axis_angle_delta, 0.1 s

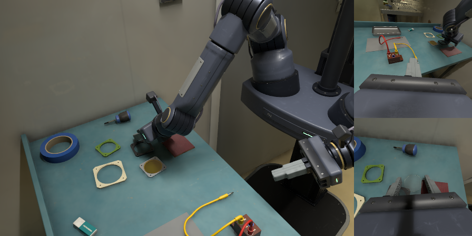R 503 -321 23, -3 -77 -64, -100 -2 6, 62. L 428 103 104, 74 -57 -36, -59 -81 7, 0. Camera 896 296 633, -51 -60 -61, -74 67 -3

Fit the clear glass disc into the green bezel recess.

right position: 0.0 0.0 -0.4
left position: 0.0 0.0 0.0
